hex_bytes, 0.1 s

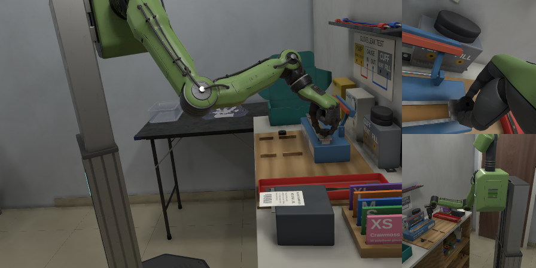R 321 354 981, 0 100 0, 78 0 -63, 12, tips 15 27 124, 15 64 125, 6 45 62, -10 43 56. Base. Camera 1317, -4 31 95, 99 12 0

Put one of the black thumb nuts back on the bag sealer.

800800800800800800D8C8007F2800802812801800800800800800800800800800
